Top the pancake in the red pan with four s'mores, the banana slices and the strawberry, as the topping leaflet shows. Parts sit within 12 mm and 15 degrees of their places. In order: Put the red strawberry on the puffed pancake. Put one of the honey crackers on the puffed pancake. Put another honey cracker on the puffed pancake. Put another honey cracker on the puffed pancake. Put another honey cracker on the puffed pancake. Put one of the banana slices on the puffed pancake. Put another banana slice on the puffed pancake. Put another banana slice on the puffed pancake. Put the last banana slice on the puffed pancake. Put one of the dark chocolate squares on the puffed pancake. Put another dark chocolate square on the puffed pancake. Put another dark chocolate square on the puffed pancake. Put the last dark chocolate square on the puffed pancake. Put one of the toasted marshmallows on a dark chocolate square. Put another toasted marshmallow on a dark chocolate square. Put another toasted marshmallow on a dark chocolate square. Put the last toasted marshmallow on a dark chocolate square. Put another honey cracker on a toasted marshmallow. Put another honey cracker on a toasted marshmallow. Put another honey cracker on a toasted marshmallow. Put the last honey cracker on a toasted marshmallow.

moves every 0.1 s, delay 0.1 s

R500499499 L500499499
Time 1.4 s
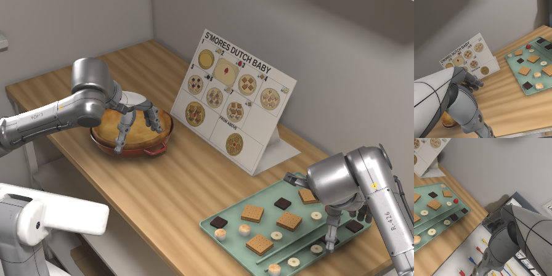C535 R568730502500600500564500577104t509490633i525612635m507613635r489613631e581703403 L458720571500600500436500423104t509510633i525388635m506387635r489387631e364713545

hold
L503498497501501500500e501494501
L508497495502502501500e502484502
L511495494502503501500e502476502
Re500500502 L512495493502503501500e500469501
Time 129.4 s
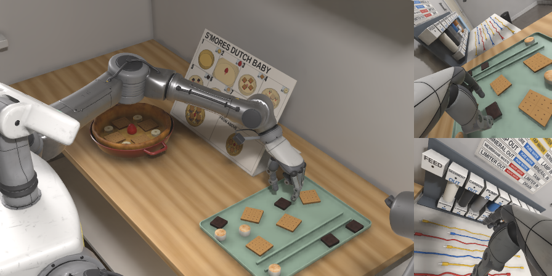C535 R611729463500600500597500524104t509490633i525612635m507613635r489613631e540699385 L549775588500600500424500565026t514479634i517420635m507453580r489457572e447701610

L498500500
L498505500500501500500
L498511501
L499515501
L499514500
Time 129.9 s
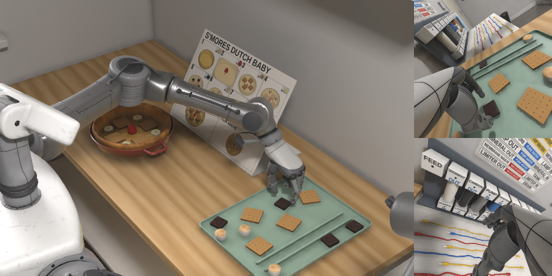C535 R611729463500600500597500524104t509490633i525612635m507613635r489613631e540699385 L549779588500600500425500566026t514479634i517420635m507453580r489457572e447703610

L498511499
L498507500
L499502500
hold
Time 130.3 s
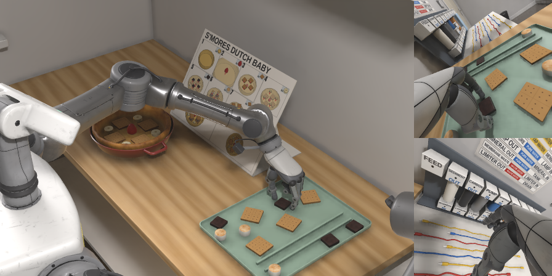C535 R611729463500600500597500524104t509490633i525612635m507613635r489613631e540699385 L549783588500600499425500566026t514479634i517420635m507453580r489457572e448706610

Lt500499500i499501500
Lt501495500i500504500
Li500504500
Lt501496500i500504500
Lt501497500i500504500
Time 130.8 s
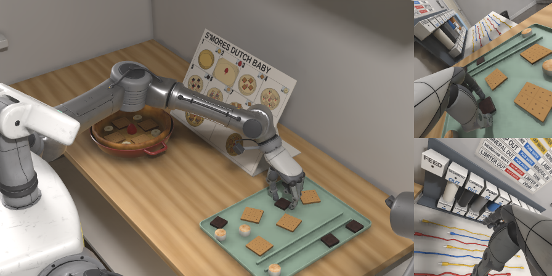C535 R611729463500600500597500524104t509490633i525612635m507613635r489613631e540699385 L549783588500600500425500566020t514475634i517423635m507453580r489457572e448706609

Lt501497500i500504500
Lt501497500i500504500
Lt500499500i500502500r500500499
Lm500500498r500500498
L498498500t500497499i500504499m500500497r500500497
L498497500r500499497
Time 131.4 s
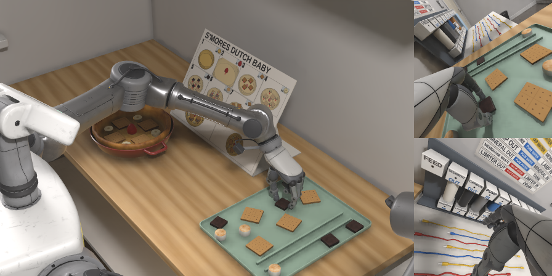C535 R611729463500600500597500524104t509490633i525612635m507613635r489613631e540699385 L549783588500600500425500566018t515473634i517425636m507453579r489457570e448706609

L499494500m500500498
L499491500
L499488500i500502500
L498487499
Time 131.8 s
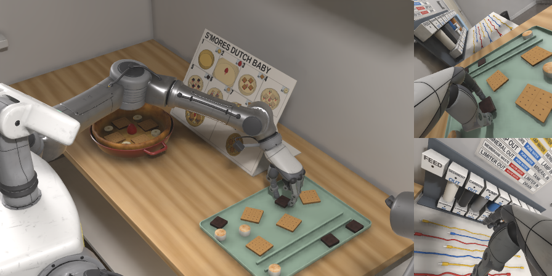C535 R611729463500600500597500524104t509490633i525612635m507613635r489613631e540699385 L549781588500600500424500566017t515473634i516426635m507453576r489456568e448705610

L498486499
L498487500e502492499
L499492500
L499496500
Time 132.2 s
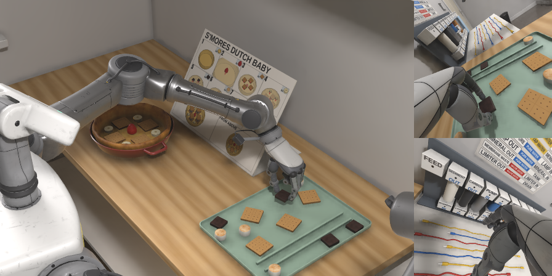C535 R611729463500600500597500524104t509490633i525612635m507613635r489613631e540700385 L549775588500600500424500566017t515473634i516426636m507453576r489456568e447701610

hold
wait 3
L498500501
L498500502
hold
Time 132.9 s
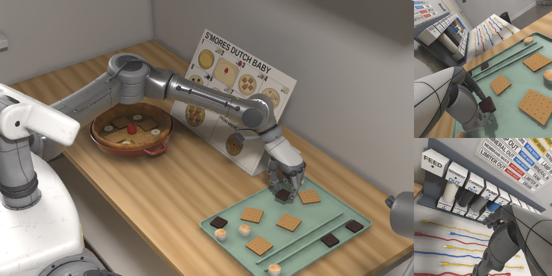C535 R611729463500600500597500524104t509490633i525612635m507613635r489613631e540700385 L549775588500600500425500566017t515473634i516426636m507453576r489456568e447701610

hold
hold
L498490500
L496480502
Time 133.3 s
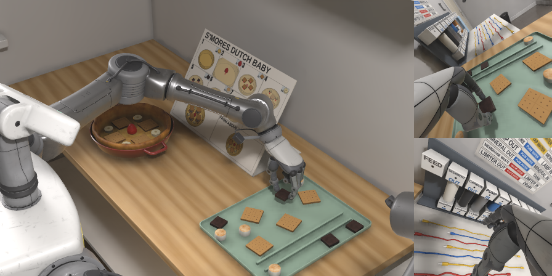C535 R611729463500600500597500524104t509490633i525612635m507613635r489613631e540700385 L549775588500600500425500566017t515473634i516426636m507453576r489456568e447701610

L485472511501499500500
L473471520500498500500
L464478529500494500500e466485517
L459488534500490500500t499497500i500504499e459485517
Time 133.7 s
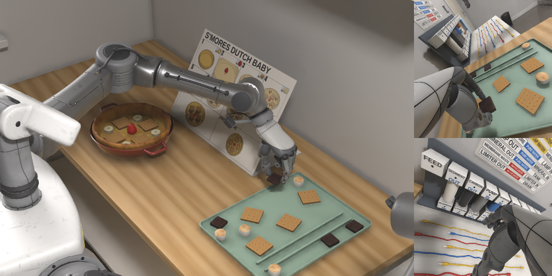C535 R611729463499600500597500524104t509490633i525612635m507613635r489613631e540700385 L542764594500600500423500564017t515473634i516426636m507453576r489456568e440695614

L457495535500487500500e455488516
L457499534499485500500e456489513
L457500535499484500500
L457499535500484501500
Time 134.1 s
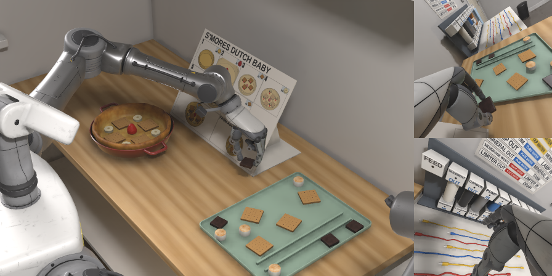C535 R611729463500600500597500524104t509490633i525612635m507613635r489613631e540699385 L524763609500600500412500547017t515473634i516426635m507453576r489456568e420688621

L457499534500484501500t499497499
L457499534500485500500t499497499
L457500534500485500500t499497499e461490500
L457500534500484500500t499496500i501502500
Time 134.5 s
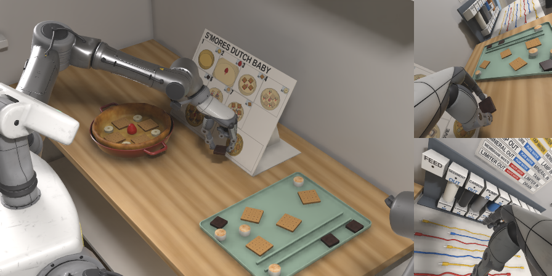C535 R611729463500600500597500524104t509490633i525612635m507613635r489613631e540699385 L505763624500600500403500525017t515473634i516427635m507453576r489456568e400685623

L458499534500484500500t499496500
L458500534500484501500t499496499
L458499534500484501500t499497499i500503499
L458499534500484500500t499497499
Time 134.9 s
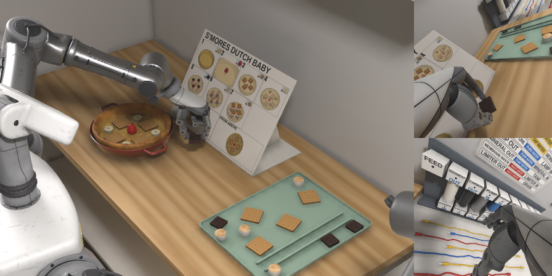C535 R611729463500600500597500524104t509490633i525612635m507613635r489613631e540700385 L487763638500600500400500501017t515473634i517426636m507453576r489456568e383681622

L457499534500484500500t499497499
L458499534500484500500t499497500
L458499534501485500500t499497500
L458500534501485501500t499497500
